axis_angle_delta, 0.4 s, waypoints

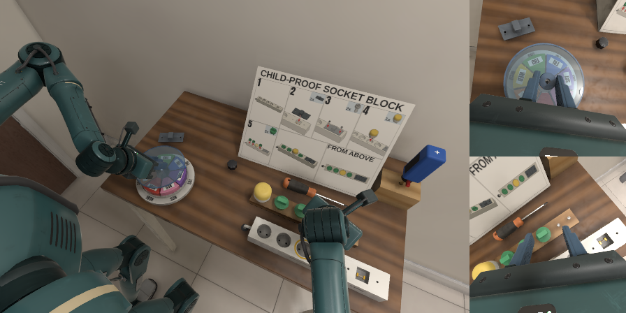R 519 -423 124, 58 -11 -81, -18 -98 1, 54. L 380 63 93, 60 2 -80, 5 -100 1, 29. Base. Camera 202 -364 692, 45 35 -82, 60 -80 -1

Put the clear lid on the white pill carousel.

right position: 0.0 0.0 0.0
left position: 0.0 0.1 -1.0; rotation: -0.35 0.93 0.09 0.2; gripper: 1.9
base: 0.0 0.0 0.0
